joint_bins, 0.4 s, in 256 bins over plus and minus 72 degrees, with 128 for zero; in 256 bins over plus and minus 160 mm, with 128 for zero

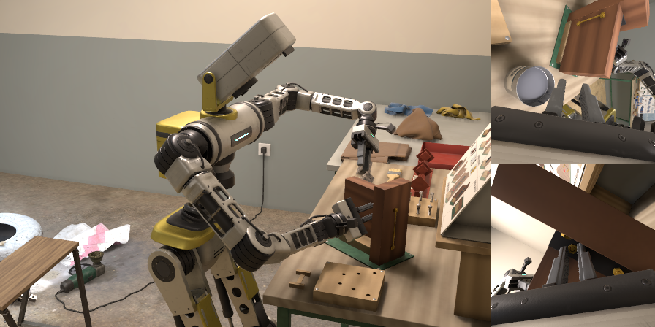R joints 51 11 -94 88 -72 -38 -6, 454 181 964, 60 78 18, 59 -28 -76, 15. L joints 98 102 -104 97 138 -78 -24, 336 405 1007, 21 -74 -64, -29 -67 68, 24. Torso joints 427. Base. Camera 880 -1400 1667, -45 83 -33, 88 47 0

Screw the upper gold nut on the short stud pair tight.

128 128 129 128 130 129 128 15 128 128 128 128 128 128 128 56 128 128 128 128
